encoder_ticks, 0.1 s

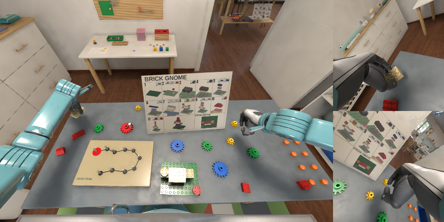R joints 50 74 -70 127 29 -64 75, 429 -321 143, 0 0 -100, 99 -15 0, 3, tips 18 34 106, 18 60 107, 6 44 74. L joints 42 31 -22 68 2 -85 74, 569 466 88, 0 0 -100, -38 -93 0, 26, tips 16 -26 124, 24 -68 126, 6 -68 125. Torso joints 321. Base. Head 0 52. Camera 139 0 630, 62 0 -78, 0 -100 0
2620,2889,1253,3497,2377,1319,2898,3,18,34,106,18,60,107,6,44,74,2524,2403,1795,2825,2073,1086,2893,26,16,-26,124,24,-68,126,6,-68,125,321,0,0,2048,2048,2635

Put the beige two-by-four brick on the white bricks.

2620,2890,1253,3498,2377,1319,2899,2,18,34,106,18,60,107,6,44,75,2523,2404,1796,2826,2073,1086,2893,11,17,-44,120,23,-58,123,6,-58,122,321,-1,0,2048,2048,2635
